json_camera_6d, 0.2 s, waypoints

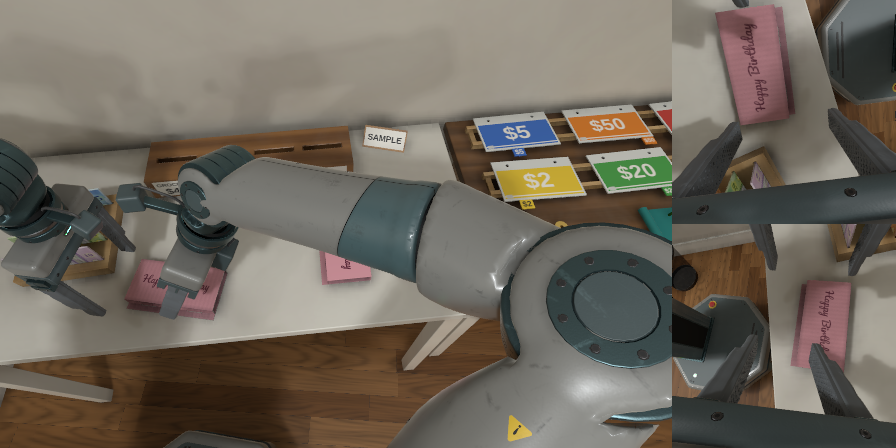R -240 101 575, -47 55 69, 12 -74 66, 62. L -372 87 621, 1 54 84, -13 84 -53, 104. Base. Camera 1487, -2 -50 -87
{"right": {"position": [-0.240, 0.101, 0.575], "rotation": [-0.875, -0.395, -0.278, 0.121, -0.737, 0.665], "gripper": 0.062}, "left": {"position": [-0.372, 0.087, 0.621], "rotation": [0.992, 0.100, -0.079, -0.127, 0.838, -0.531], "gripper": 0.104}, "base": [0.000, 0.000, 0.000]}

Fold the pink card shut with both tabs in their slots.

{"done": true}
